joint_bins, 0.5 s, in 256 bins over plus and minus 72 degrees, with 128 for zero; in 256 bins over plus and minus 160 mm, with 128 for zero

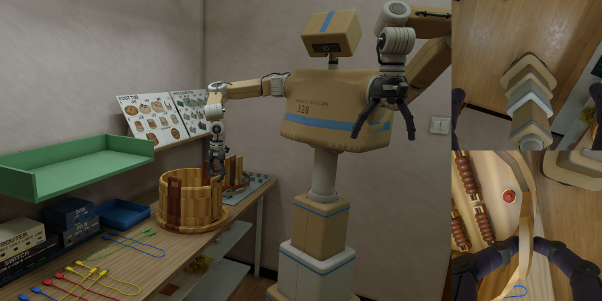R joints 81 48 -104 102 -70 -10 41, 350 -326 235, 0 1 -100, -22 98 1, 7, tips 0 -12 145, 0 11 146. L joints 156 44 -141 104 -85 41 -89, 335 401 561, 0 0 -100, 77 -64 0, 126, tips 0 75 146, 0 -74 147. Torso joints 739. Base. Camera 1189 828 716, -59 -77 -24, -80 61 2

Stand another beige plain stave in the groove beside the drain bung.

124 125 127 122 132 126 125 0 128 128 128 128 128 128 128 128 128 128 128 128 128 255 128 128 128 128 128 128 128 128 128 128
